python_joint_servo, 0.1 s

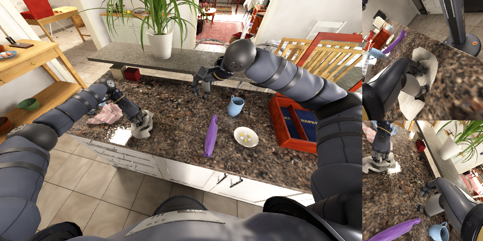R joints 80 47 -66 118 68 -81 42, 511 -125 213, -1 0 -100, 90 44 -1, 24, tips 15 27 124, 23 67 125, 6 67 125, -10 40 66, -21 39 59. L joints 68 34 -73 61 109 -92 -102, 551 205 15, 0 -1 -100, 58 82 0, 30, tips 14 -23 124, 24 -69 125, 7 -69 125, -10 -40 66, -22 -39 59. Torso joints 751. Base. Head -6 52. Camera 124 -8 546, 62 -6 -78, -10 -100 0
right.servo_j([1.404, 0.821, -1.146, 2.060, 1.182, -1.412, 0.734])
right.gripper.move(0.024)
right.move_thumb(0.015, 0.027, 0.124)
right.move_index(0.023, 0.067, 0.125)
right.move_middle(0.006, 0.067, 0.125)
right.move_ring(-0.010, 0.040, 0.066)
right.move_little(-0.021, 0.039, 0.059)
left.servo_j([1.190, 0.593, -1.270, 1.057, 1.897, -1.613, -1.772])
left.gripper.move(0.030)
left.move_thumb(0.014, -0.023, 0.124)
left.move_index(0.024, -0.069, 0.125)
left.move_middle(0.007, -0.069, 0.125)
left.move_ring(-0.010, -0.040, 0.066)
left.move_little(-0.022, -0.039, 0.059)
torso.move(0.751)
base.move(0.000, 0.000, 0.000)
head.move(-0.099, 0.902)

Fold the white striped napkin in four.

right.servo_j([1.404, 0.819, -1.146, 2.057, 1.182, -1.412, 0.733])
right.gripper.move(0.025)
right.move_index(0.024, 0.067, 0.125)
left.servo_j([1.187, 0.584, -1.272, 1.037, 1.898, -1.618, -1.780])
left.move_thumb(0.015, -0.025, 0.124)
left.move_index(0.023, -0.070, 0.126)
